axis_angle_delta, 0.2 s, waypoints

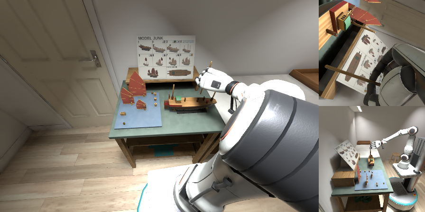R 575 -214 258, 92 -28 -27, 30 95 6, 0, tips 24 53 154, 26 77 156, 9 64 89, -14 60 80, -31 57 74. Base. Head -8 47. Camera 19 145 648, 67 -9 -73, -14 -99 0

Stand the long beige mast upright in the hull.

position: -0.3 0.4 -1.0; rotation: 0.07 0.49 0.87 4.0; gripper: 0.0; thumb: 0.1 0.6 -0.3; index: 0.1 -0.5 -0.3; middle: 0.0 0.0 0.0; ring: 0.0 0.0 -0.1; little: 0.1 0.0 0.1
base: 0.0 0.0 0.0
